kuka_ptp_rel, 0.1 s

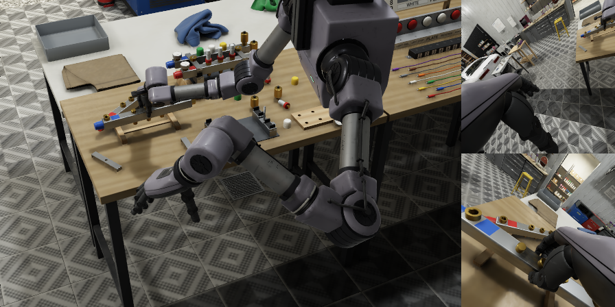R joints 19 18 62 -20 -69 75, 517 -528 100, 1 -2 -100, 29 -96 2, 28, tips 15 26 124, 22 69 125, 5 69 125, -12 43 55, -28 40 51. L joints 23 63 119 80 -86 -3, 480 400 458, 0 0 -100, -82 57 0, 96, tips 15 12 123, 26 -105 124, 5 -106 125, -16 -106 122, -40 -102 103. Torso joints 704. Base. Camera 499 1349 1335, -12 -78 -61, -99 16 -1

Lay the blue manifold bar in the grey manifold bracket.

R: PTP_REL {A1 -0.16, A2 -0.06, A3 0.16, A4 -0.01, A5 -0.06, A6 0.04}
R: GRIP(13.2)
L: PTP_REL {A1 -0.18, A2 0.34, A3 0.03, A4 0.20, A5 0.25, A6 -0.01}
SET_base({forward -4.8, left 4.2, turn_left -0.88})
